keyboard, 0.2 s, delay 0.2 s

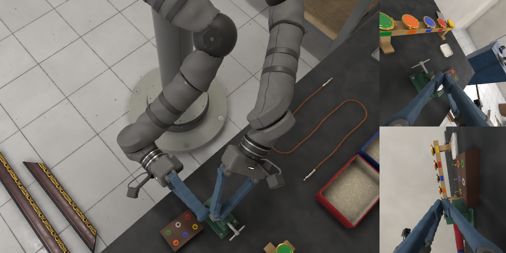R 36 814 129, 68 0 -73, 0 100 0, 0. L 71 791 130, -41 62 -67, -87 -50 7, 0. Camera 880, 1 92 40, 100 -1 0

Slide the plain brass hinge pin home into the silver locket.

R> d1 s2
